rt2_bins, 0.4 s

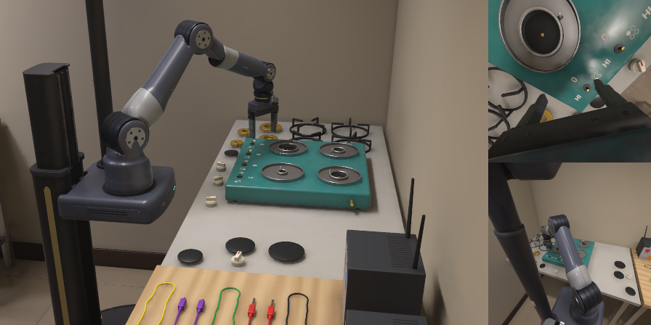R 422 437 947, 0 0 -100, -64 -77 0, 94. Base. Camera 650 -1538 1650, -14 91 -38, 99 15 0

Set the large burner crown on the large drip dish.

0 128 127 128 128 128 128 38 128 173 128
